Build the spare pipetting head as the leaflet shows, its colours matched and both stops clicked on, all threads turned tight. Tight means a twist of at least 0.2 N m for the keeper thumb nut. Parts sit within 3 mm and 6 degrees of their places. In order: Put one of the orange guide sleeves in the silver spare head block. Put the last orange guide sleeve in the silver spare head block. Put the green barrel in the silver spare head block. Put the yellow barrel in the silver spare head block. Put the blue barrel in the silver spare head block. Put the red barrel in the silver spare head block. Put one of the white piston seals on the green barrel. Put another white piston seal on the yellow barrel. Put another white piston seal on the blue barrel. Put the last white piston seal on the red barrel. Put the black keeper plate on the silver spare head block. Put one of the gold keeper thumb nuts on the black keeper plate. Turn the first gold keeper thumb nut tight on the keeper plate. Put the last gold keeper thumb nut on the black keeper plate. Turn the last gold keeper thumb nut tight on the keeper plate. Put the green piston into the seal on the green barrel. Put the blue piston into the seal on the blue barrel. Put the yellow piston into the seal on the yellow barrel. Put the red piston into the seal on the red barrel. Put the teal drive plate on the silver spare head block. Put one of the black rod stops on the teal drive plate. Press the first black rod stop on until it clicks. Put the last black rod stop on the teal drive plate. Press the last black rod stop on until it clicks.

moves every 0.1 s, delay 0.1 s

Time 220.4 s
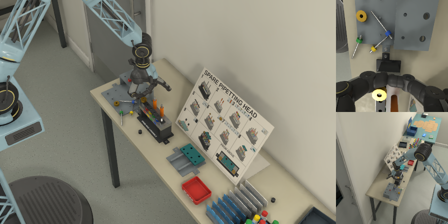C547 R474852602500600499582501557000t500484660i530614666m500502658r470614665e400693597

R487500482t500510494i500499501m500494497r500498501
R510501498t500505496i500492505m500499500r500492505
R527500513t500504497i500492505m500501501
R536500521t500503497i500495503r500495503e514517517
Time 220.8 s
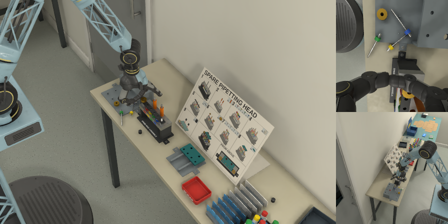C547 R466851594501600500582499558000t500486660i530612667m500503657r470611667e398688591

R539500524i500501500m500502501r500499500e515519519
R537500524m500499501r500502499e515519517
R531501520t500515493i500504497m500497499r500505497
Rt500512495i500504497m500496498r500505497
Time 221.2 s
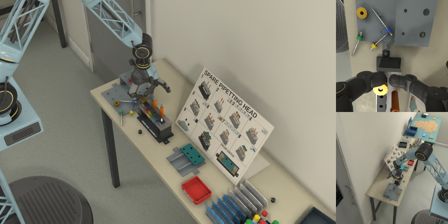C547 R478850603500600500582500557001t500481661i530609669m500505658r470607670e403695597

Rt500508496m500495497
Rt500507497m500494497
Rt500507496m500493496
R501498498t500505497i500501499m500495497r500502499
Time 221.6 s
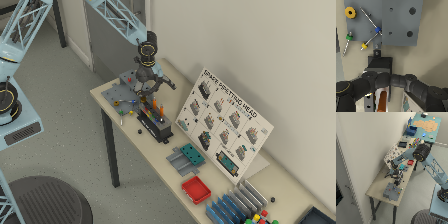C547 R482851605500600499582500557000t500487658i530612667m500505659r470612667e404696599

R498492498t500496499i500506496m500506500r500506496
R495488498501497500500t500486499i500511492m500518501r500511492
R494488497500495501500t500482501i500511492m500521502r500511491
R495492497500491501500i500507494
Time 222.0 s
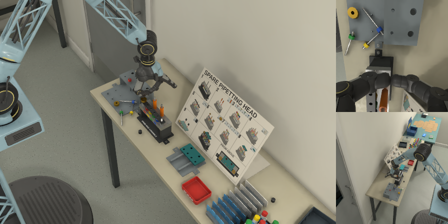C547 R481848605501600500582500558003t500484658i530618663m500511658r470617663e402694598

R496497496500486501500t500492501
R496498493500482500500
R497499492500480500500r500503497
R497499492500479500500t500501500i500503497m500499500
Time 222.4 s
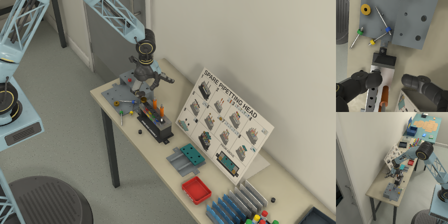C547 R479846603500600500570500571033t500471658i530623659m500527660r470622659e401692594

R497500492500480500500
R496500491500480500500
R496500491500480500500
R497500491500480500500
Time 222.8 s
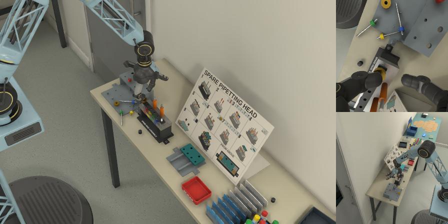C547 R478846600500600500547500588032t500471658i530622659m500526660r470622659e402690588

R497500492500480500500
R497500492500481500500
R497501493500482500500e501498492
R498502493500485500500
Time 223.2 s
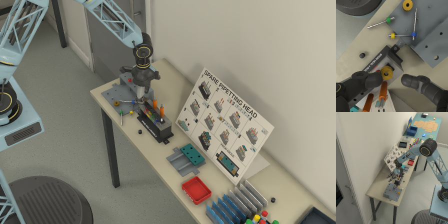C547 R476846596500600500521500598032t500471658i530622659m500526660r470622659e403688583

R498504496500490500500
R499506497500495500500
R499510498
R500510500
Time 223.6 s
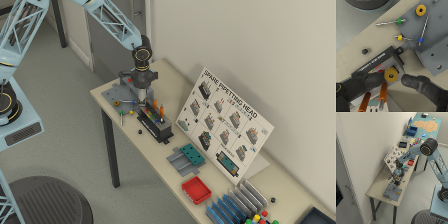C547 R475847594500600500505500600032t500471658i530622659m500526660r470622659e404688581

R500506500
hold
hold
hold
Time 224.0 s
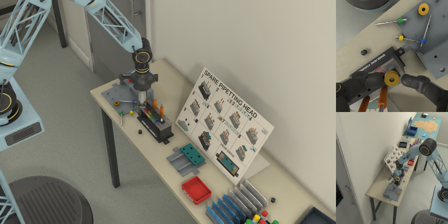C547 R475850594500600500505500600032t500471658i530622659m500526660r470622659e406690581

Rt500501500i500502498m500498500r500502498
Rt500505500m500495500
Rm500495500
Ri500503497m500495500r500503497
Rt500503500m500495500
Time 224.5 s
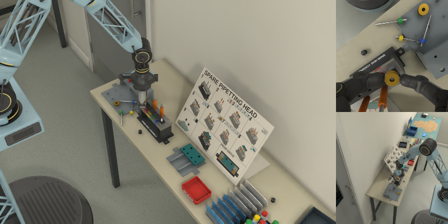C547 R475850594500600500505500600025t500474658i530621660m500523660r470621660e406690581

Rt500498499m500499499
Rt500504497i500502498m500490495r500502498
Rt500511493i500498501m500480488r500498501
R500500500500502500500t500516491i500495504m500474484r500495504
R500499499500515500500i500493505r500493505
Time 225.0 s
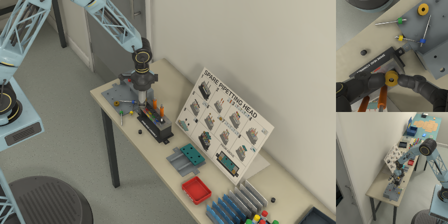C547 R475850594500600500505500600019t500477657i530617663m500519659r470617663e406690581

R500499499500528500500t500516492i500495504m500475485r500495504
R500499500500537500500t500515493i500497502r500497502
R500499500500538500500i500499500r500499500
R501499500500538500500m500474485
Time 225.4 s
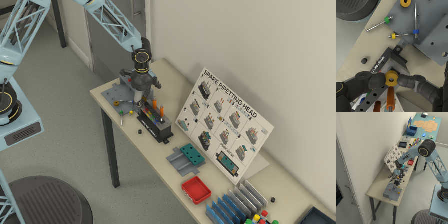C547 R475850594500600500543500590018t500478657i530608670m500519659r470608670e405690585

R501499499500538500500e493504519
R500499499500538500500
R500499500500538500500
R500499499500539500500
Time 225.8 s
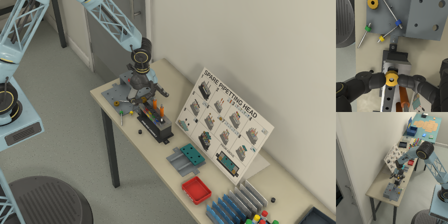C547 R475850594500600500582500557018t500477657i530603674m500519659r470603674e402692592

R501499499500536500500
R501500500500524499500
hold
R500500501
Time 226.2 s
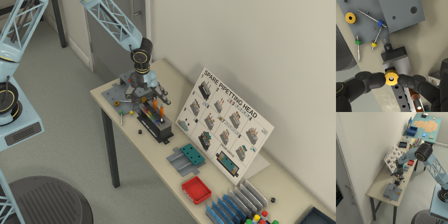C547 R476850594500600500598500520019t500477657i530603674m500519660r470603674e400693598

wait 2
Rt500508496i500503498m500486493r500503498
Rt500499500i500501500m500499500r500501500
Rm500500501
Rm500501500
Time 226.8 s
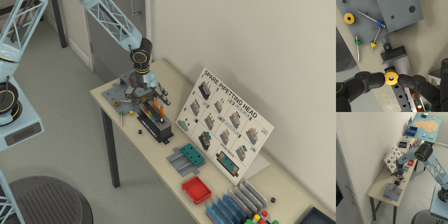C547 R476850594500600500598500519021t500475658i530602674m500520660r470602674e400693598

Rt500500499
Rt500500499m500501499
Rt500496500i500505497m500505499r500505497
Rt500495500i500513491m500506499r500513491
Ri500515489m500505500r500515489
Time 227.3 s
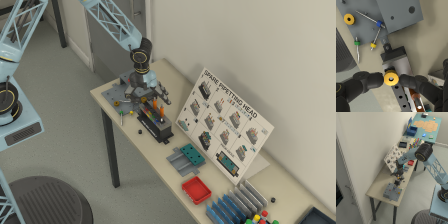C547 R476850594500600500598500519027t500473657i530605672m500523660r470605672e400693598

Rt500498500i500510493m500502500r500510493
R500500500500490501500t500501501m500500501
R500500500500470501500i500505496r500505496
R500500500500455500500i500507494r500506494e507494481
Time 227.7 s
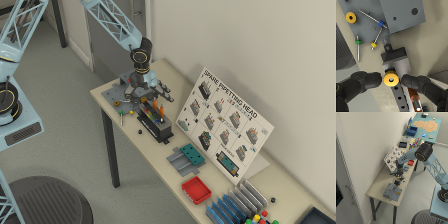C547 R476850594500600500596500528033t500471658i530617664m500527660r470617664e400693597

R500499499500449500500t500501500i500507494r500507493
R499499500500448500500i500506495
R500500500500448500500
R500500500500459500500r500502499
